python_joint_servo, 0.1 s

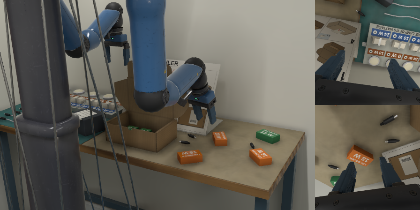R joints -4 -6 103 -5 -78 16, 472 -207 111, 33 -6 -94, 20 98 1, 52. L joints 8 30 83 0 -113 -8, 597 288 257, 0 0 -100, 0 100 0, 94. Torso joints 818. Base. Camera -847 -801 670, 81 49 -33, 51 -86 -3
right.servo_j([-0.069, -0.106, 1.802, -0.086, -1.360, 0.276])
right.gripper.move(0.052)
left.servo_j([0.139, 0.531, 1.447, 0.000, -1.978, -0.139])
left.gripper.move(0.094)
torso.move(0.818)
base.move(0.000, 0.000, 0.000)

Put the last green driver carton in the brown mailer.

right.servo_j([0.052, -0.029, 1.717, -0.068, -1.343, 0.197])
